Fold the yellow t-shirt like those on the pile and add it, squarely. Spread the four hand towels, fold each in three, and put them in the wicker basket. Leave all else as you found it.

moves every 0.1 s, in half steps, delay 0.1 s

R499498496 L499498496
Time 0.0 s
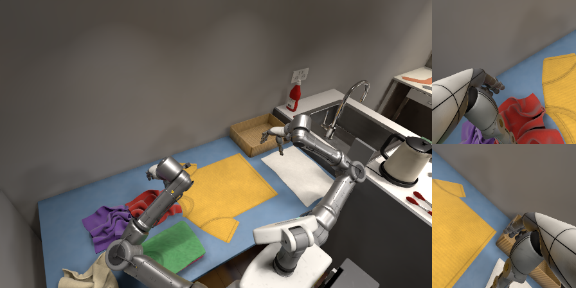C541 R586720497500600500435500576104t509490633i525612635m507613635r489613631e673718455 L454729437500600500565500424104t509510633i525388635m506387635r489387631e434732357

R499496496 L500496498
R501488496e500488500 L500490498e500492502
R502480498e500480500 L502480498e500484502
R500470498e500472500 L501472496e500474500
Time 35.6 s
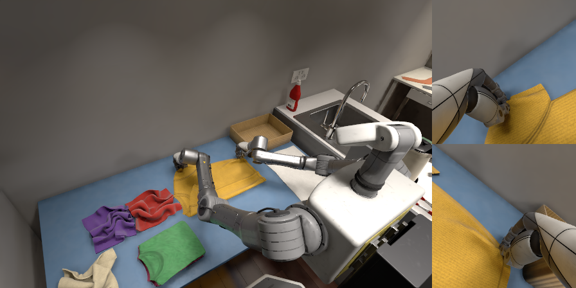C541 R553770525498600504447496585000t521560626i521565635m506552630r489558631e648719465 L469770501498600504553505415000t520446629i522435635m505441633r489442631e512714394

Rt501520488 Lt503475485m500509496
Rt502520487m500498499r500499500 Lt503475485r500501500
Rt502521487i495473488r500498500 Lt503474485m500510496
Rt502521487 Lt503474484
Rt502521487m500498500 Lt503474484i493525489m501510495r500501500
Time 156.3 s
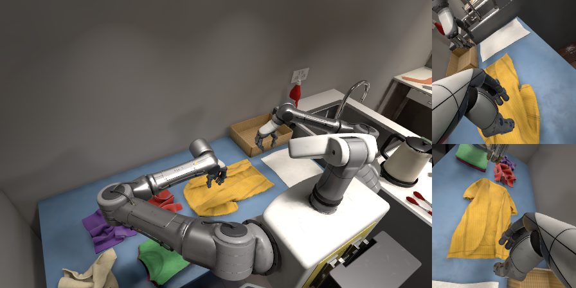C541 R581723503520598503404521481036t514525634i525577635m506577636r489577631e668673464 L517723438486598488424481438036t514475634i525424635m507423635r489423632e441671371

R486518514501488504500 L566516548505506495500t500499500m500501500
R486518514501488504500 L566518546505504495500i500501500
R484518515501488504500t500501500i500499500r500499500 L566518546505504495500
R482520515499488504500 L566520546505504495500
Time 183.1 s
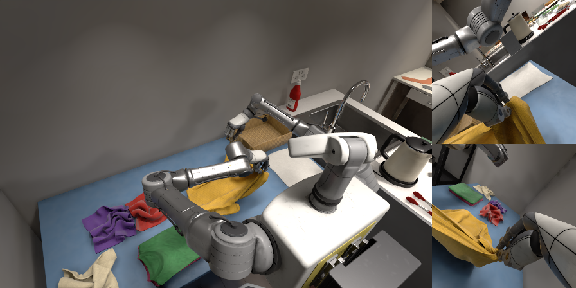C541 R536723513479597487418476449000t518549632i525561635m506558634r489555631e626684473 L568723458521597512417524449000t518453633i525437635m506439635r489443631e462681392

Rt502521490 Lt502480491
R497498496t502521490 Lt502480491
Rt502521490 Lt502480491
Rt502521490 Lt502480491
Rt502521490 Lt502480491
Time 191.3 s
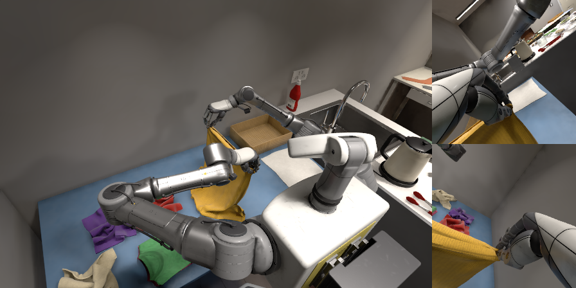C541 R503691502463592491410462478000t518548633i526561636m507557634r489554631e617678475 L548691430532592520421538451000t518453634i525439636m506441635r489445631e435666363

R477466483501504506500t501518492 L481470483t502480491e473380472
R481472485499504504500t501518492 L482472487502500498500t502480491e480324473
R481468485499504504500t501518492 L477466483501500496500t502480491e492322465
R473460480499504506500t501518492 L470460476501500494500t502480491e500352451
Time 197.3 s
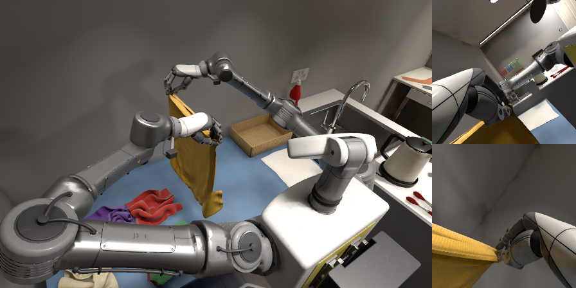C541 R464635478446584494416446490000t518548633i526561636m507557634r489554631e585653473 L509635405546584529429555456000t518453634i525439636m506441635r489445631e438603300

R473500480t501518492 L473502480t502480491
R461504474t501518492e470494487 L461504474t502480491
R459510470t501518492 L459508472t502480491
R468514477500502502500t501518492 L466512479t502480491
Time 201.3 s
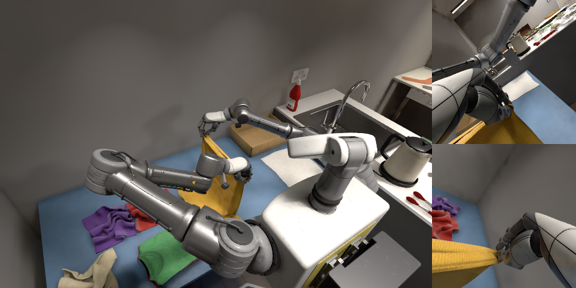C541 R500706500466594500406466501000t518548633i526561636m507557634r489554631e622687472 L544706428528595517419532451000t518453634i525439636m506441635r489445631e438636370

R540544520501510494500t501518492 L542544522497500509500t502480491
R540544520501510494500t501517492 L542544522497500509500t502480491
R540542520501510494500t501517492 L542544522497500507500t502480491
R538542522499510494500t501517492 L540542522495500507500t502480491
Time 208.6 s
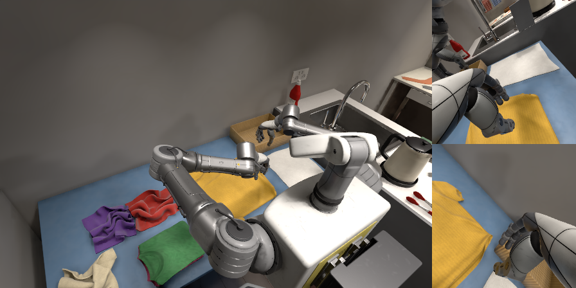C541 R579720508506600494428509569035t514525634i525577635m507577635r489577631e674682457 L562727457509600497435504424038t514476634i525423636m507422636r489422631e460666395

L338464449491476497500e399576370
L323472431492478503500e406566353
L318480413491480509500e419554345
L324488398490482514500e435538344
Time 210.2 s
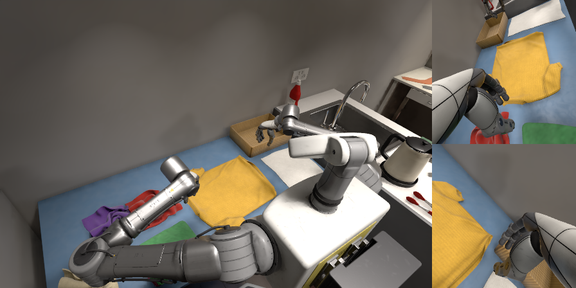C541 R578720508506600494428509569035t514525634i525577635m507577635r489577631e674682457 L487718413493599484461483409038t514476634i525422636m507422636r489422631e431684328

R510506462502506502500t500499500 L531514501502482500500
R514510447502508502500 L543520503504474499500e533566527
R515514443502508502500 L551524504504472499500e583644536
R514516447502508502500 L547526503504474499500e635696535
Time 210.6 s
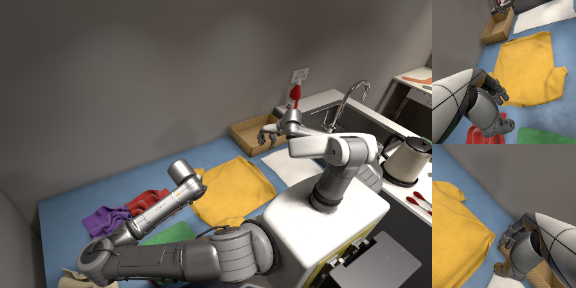C541 R580722501505600495430507571036t514525634i525577635m507577635r489577631e678684454 L493721414496599485472484405038t514476634i525422636m507422636r489422631e434691332

R513520451502508502500i500501500m500501500 L542528499504474499500e648676527
R510526450502508502500 L542534497504472501500e620616518
R510530448502508502500 L546538497505470503500e582568507
R510534446502506502500 L546540497505470503500
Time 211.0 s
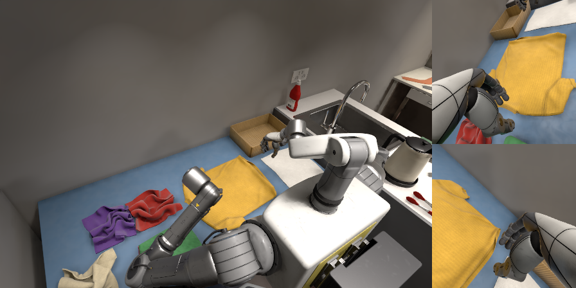C541 R583727489503600497435504576037t514524634i525577635m507578635r489577631e684689446 L504728415500599488495488401038t514476634i525422636m507422636r489422631e464727337

R510536448502506502500 L546542497506470501500
R508540450502506502500 L546546497506470501500
R509542452502506502500 L546548495507470503500
R507542454502504502500 L544548495507470503500
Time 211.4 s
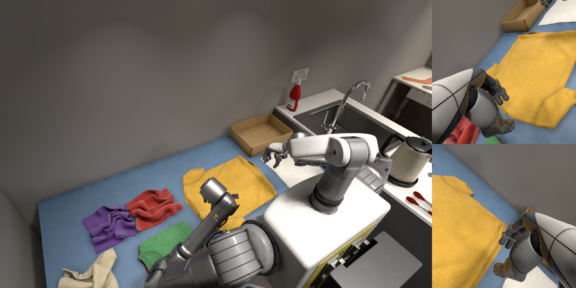C541 R585735479501600499439501579037t514524634i525578635m507578635r489577631e687697438 L514737415502600492517492402038t514476634i525422636m507422636r489422631e476735335

R507544454502504502500 L541550493507470503500
R505552457502504502500 L541554493507470503500
R506560461502504502500 L541558491507470503500
R504566463502504502500e504540449 L543564489509470503500e552522472
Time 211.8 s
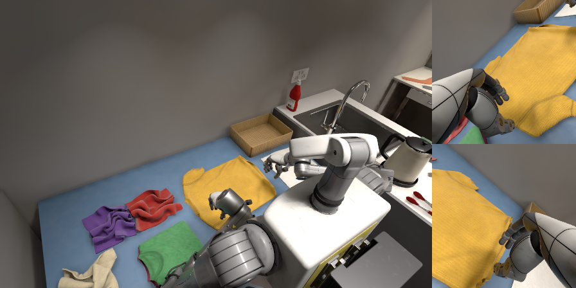C541 R587744471500600500441499581037t514524634i525578635m507578635r489577631e688703431 L521747415501600496536496407038t514476634i525422636m507422636r489422631e485740332

R503568465502502502500e502538449 L539564490509472503500
R502558473504502501500e499532456 L529554491507478503500
R501542480 L521540493505484503500
R500522488 L511520494
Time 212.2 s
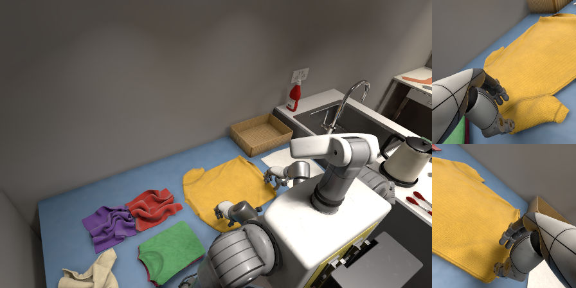C541 R588758465498600502443497582037t514524634i525578635m507578635r489577631e689711420 L529759413499600501554502416038t514476634i525422636m507422636r489422631e496744326

hold
hold
hold
hold
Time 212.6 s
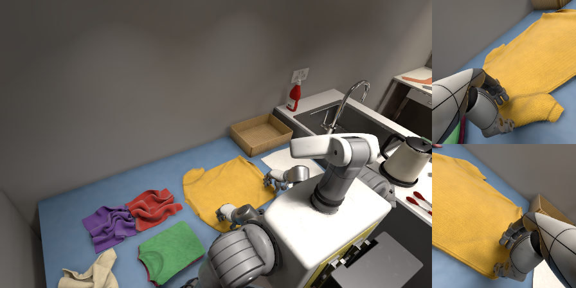C541 R588761464498600503443497582037t514524634i525578635m507578635r489577631e688713418 L531762413498600502557503418038t514476634i525422636m507422636r489422631e498745325

R500502498 L500502498
R500506498 L498506500
R497512496 L496512501
R497516494 L496514501502500500500
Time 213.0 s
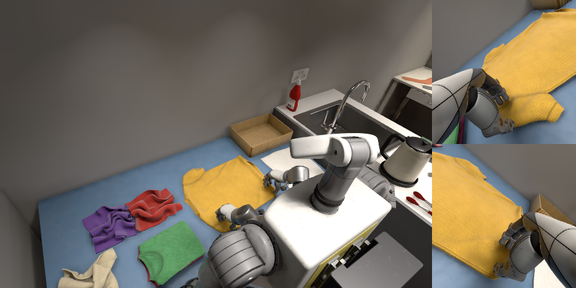C541 R588762464498600503443497582037t514524634i525578635m507578635r489577631e688713417 L531764413498600502557503418038t514476634i525422636m507422636r489422631e498745325

R499518494500502502500 L498514500
R499518496 L498514500
R499514496 L498512500
R498510498 L498508500
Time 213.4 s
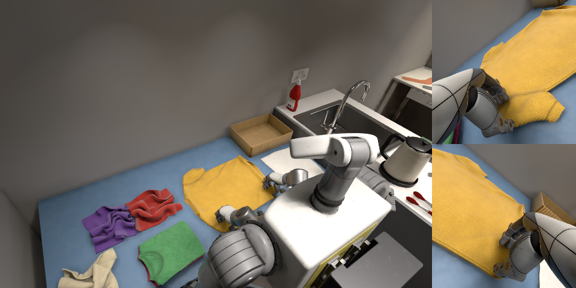C541 R587766463497600503443496582037t514524634i525578635m507578635r489577631e688715415 L530766414498600503557503418038t514476634i525422636m507422636r489422631e497745324

hold
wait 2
R499498496
R499500496 L500502498
R500502498
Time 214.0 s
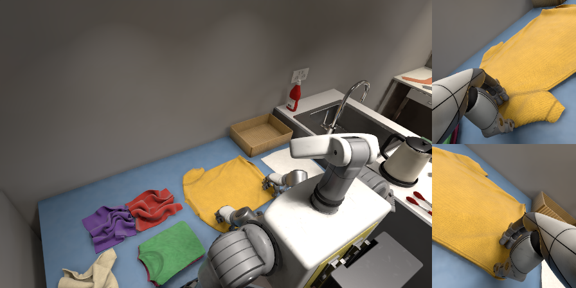C541 R587767463497600503443496582037t514524634i525578635m507578635r489577631e687716414 L530767414498600503557503418038t514476634i525422636m507422636r489422631e497745323

R500504498
R500504498 L500500498
R500504498 L500502498
R500504498t500502500i500499500m500499500r500499500 L498502498t500498500i500502500m500502500r500502500
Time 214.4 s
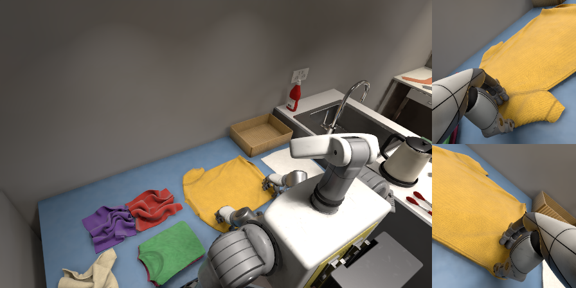C541 R587768463497600503443496582037t514524634i525578635m507578635r489577631e687716414 L530768414498600503557503418038t514476634i525422636m507422636r489422631e497745323

R498504498t500505499i500498500r500496500 L498502498
R496504501t501513497i500493499m500497499r500495500 L498502500t501496500
R496506503t502521494i499489497m500494498 L496502503t501495499i500502499m500502499r500504500
R496504503t502523493i499487497m500493498r500497500 L496500503t501485497i500508499m500504499r500507500
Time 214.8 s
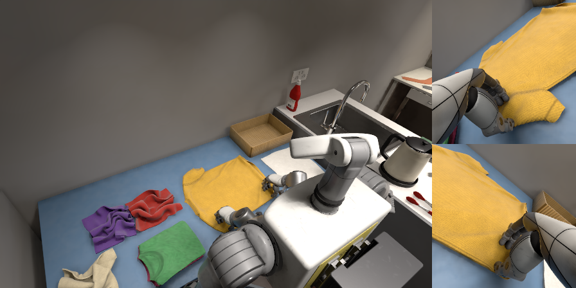C541 R587769464497600503443496582031t515529633i525575635m507577635r489574631e687717414 L530769414498600503557503418034t514474635i525424636m507424636r489423631e497745323

R496500503t501517495i499490498m500494499r500498500 L496500503t502478493i499513497m500507498
R496500501t499509498i499493499m500495500r500497500 L496502503t502477493i499513497m499507498
R498500500t499505499i500495499m500496500r500496500 L496504503t501484494i499510497m499507498r500503500
R498502500t499506498i500493498m500495499r500495500 L496502501t500491497i499507498r500503500
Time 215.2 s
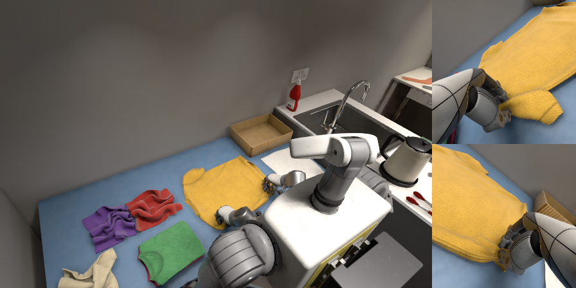C541 R586770465497600503443496582002t519549628i524564633m507569633r489571631e686717414 L529769416498600503557503418006t518455629i524435633m507431634r489430631e497745323

R496502503t499508498i500492498m500495500r500496500 L496502501t500491497m500504500r500503500
R496502503t499508498r500497500 L496502503t500490497i499508498m500504500r500503500
R496502503t500509497i499492498m500496500r500497500 L496502503t500489496i499509497m500504499r500503500
R496504503t500510496i499490497m500495499r500497500 L496502503t500488496i499510497m500505499r500503500
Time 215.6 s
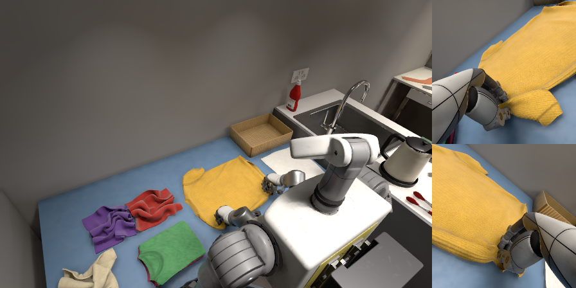C541 R586770465497600503443496582000t519549629i525563634m507565634r489566631e685717415 L529770416498600503557504418003t518454630i524435634m506434634r489434631e496745324

R496504503t500511496r500497500 L496502503t500488495r500503500
R496502503t500511496 L496502503t500488495
R496502503t500512495i498489496m499495498r500498500 L496504503t500487495i499511497m500505499r500502500
R496504503t500512495 L496504503t500487495
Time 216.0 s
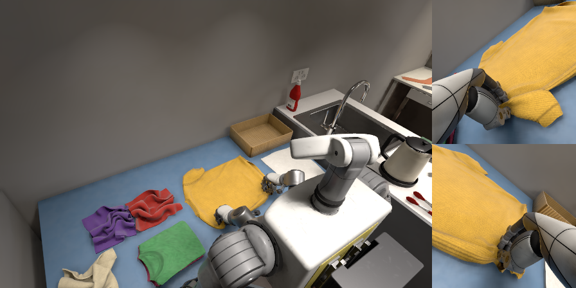C541 R585770466497600503443496582000t519548630i525563634m507564634r489562631e685718416 L528770417498600503557504418002t518453630i524436634m506435634r489437632e496744324

R498504502t500512495 Lt500486494i499512496m500505498
Rt500513495 Lt501485494m500506498r500501500
Rt500513495r500499500 Lt501485494i499512496
Rt500513494 Lt501485494r500501500
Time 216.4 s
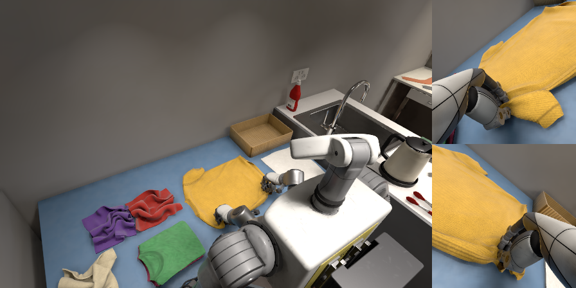C541 R585770467497600503443496582000t519549630i524563634m506563634r489561631e684718416 L528770418498600503557504418002t518454631i525437635m506436635r489439632e496744325

R500502498t500513494i499488496 Lt501485494r500501500
Rt500513494 L500504498t501484494r500501500
Rt500513495 Lt501484494i498512496
Rt500513495i498488496 Lt501484494m500506498r500501500
Rt500513495m500495499r500499500 Lt501484493i498513495m500507497
Rt501514494m500494498 Lt501483493r500501500
Rt501514494i498487495 L498504498t501483493
R500496500498500498500t501514494r500499500 L498494498498500498500t501483493
R500488500495500497500t501514494 L498482500t501483493
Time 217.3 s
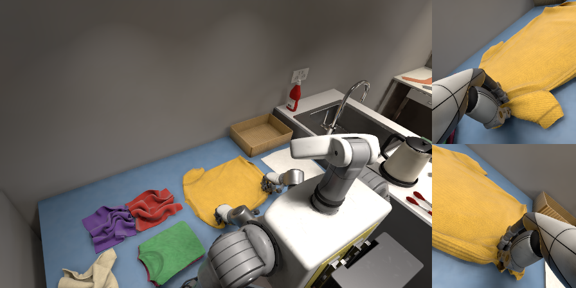C541 R585769467497600503443496582000t518548631i525563635m506563634r489560631e684718416 L527769418498600503557504418001t518454632i524436635m506436635r489441632e496744325

R496480503495500495500t501514494 L496470503495500497500t501483493
R494476503493500495500t501514494 L495462505493500495500t501483493
R493474505493500495500t501514494 L492460511491500493500t501483493i499514495r500501500
R493478509493500493500t501514494 L486462516491500493500t501483492
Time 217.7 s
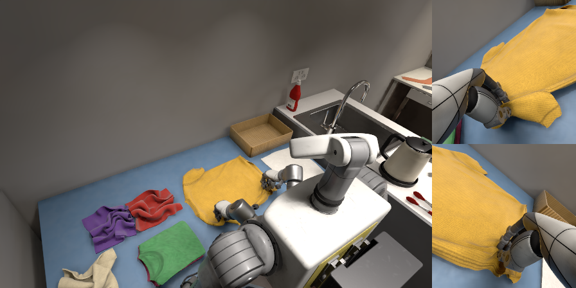C541 R584766468500600498443502582000t519549631i525563635m506563634r489559631e683716421 L527763419501600499557498418001t518454632i524436635m506436635r489441632e497744328

R490480514493500493500t501514494m500494498 L483466521491500495500t501483492i498514495
R488482514491500493500t501514494 L482470525493500495500t501483492m500508497e493492546
R486482516491500493500t501514494 L480476527493500495500t501483493e491490544
R486484516493500495500t501515493 L478480528491500495500t501483493
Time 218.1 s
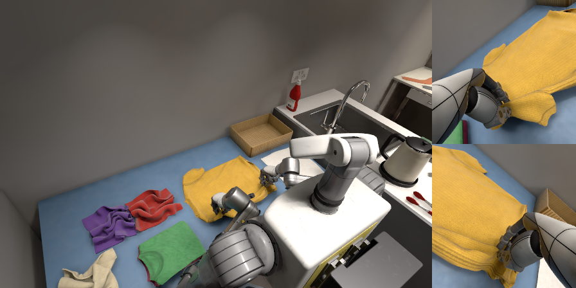C541 R582762470505600492444509582000t519549631i525563635m506562635r489559631e680714428 L523757424506600493557491418001t518454632i524436635m507436635r489442632e497743336

R487488518493500495500t501515493r500499500 L476484530491500495500t501483492i498514495
R487492518493500493500t501515493 L476488530493500495500t501482492i498515495r500501500e480482540
R485496519491498493500t501515493 L477494532493500495500t501482492e462476540
R483498519491498495500t501515493 L473500533493500495500t501482492e463476538
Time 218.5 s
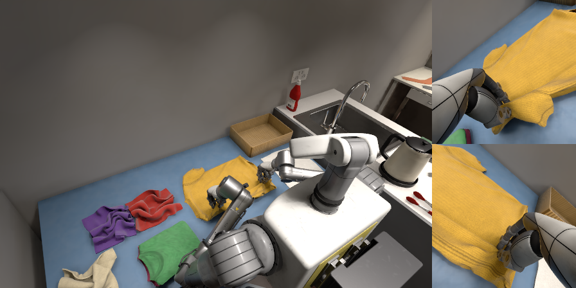C541 R580760475510599487444516581000t519549631i525563635m506562635r489558631e675712435 L519754430509599487556484419001t518454632i524437636m507437635r489442632e495741345

R485500519493500495500t501515493 L475504532493500493500t502481492m499508497e467478536
R487502518493500493500t501515493i497486495 L476508530493500493500t502481492e463474532
R487506518493500493500t501515493 L478516528493500495500t502481492e470476527
R486508516491500493500t501515493 L480522527491500493500t502481492i498515494m500508497r500501500
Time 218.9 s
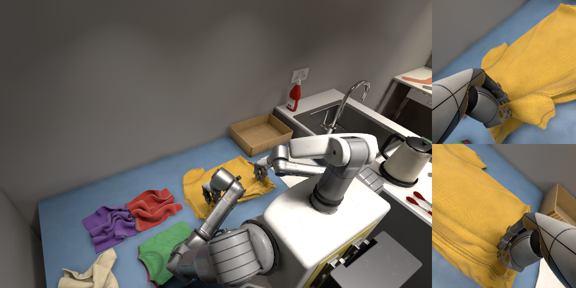C541 R577761479514597481445524580000t518549631i525563635m506562635r489558631e670711441 L514756437514597480555476420001t518454632i524437636m506437635r489443632e487735352

R490512512491500493500t501515494 L481528521491500493500t502481492
R491514509491500493500t501515494 L486530516493500493500t502480492
R495514505493500495500t501516494m500494498 L491528509493500495500t502480491
R496508503495500495500t501516493 L495522505495500495500t502480491
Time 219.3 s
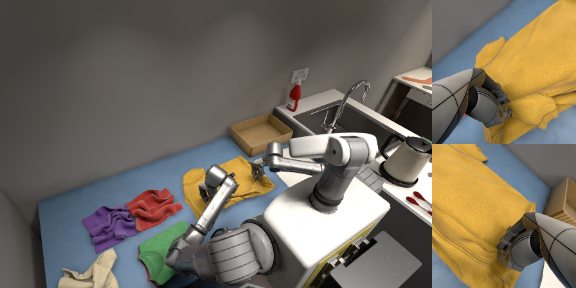C541 R575764482519595474446532578000t518549631i524563635m506562635r489558631e664711445 L511762442518595473554468422001t518454633i524437636m506438635r489443632e485733356

R500504498t501516492i498485494r500499500 L498512500t502480491i499516494m500508496
R500500498t501516493m500493497 L499504496t502480491
R500498498500500500500t501516493 Lt502480491
R500498498t501516493 Lt502480491
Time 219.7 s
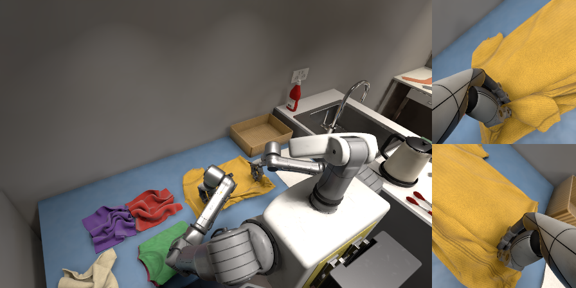C541 R575765482520594472447535577000t518549632i524564635m507561635r489557631e662711446 L511765442520594472553465423000t518454633i526438636m507437635r489443632e485733356

Rt501516493 Lt502480491m499509496r500501500
Rt501516493 Lt502480491
Rt501516493 L500500500t502480491
R500500498t501516493 Lt502480491
Rt501516493 Lt502480491
Rt501516493 Lt502480491
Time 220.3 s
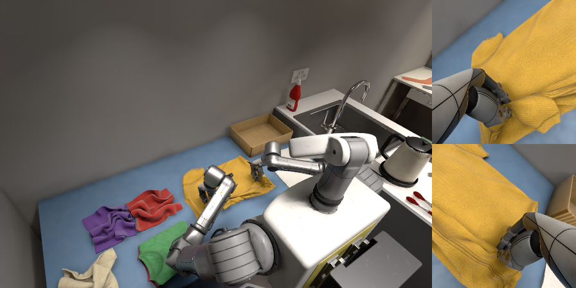C541 R575766482520594472447535577000t518549632i524564635m507561635r489557631e662711446 L511765443520594472553466423000t518454633i526438636m506438635r489444632e486733356

Rt501516493 Lt502480491
Rt501516493 Lt502480491
Rt501516493 Lt502480491
R496494503t501516493 L498496498t502480491
R493490507t501516493 L498494498t502480491
R490486514500500502500t501516493 L498494498t502480491
R487486520t501516493 L498492498t502480491
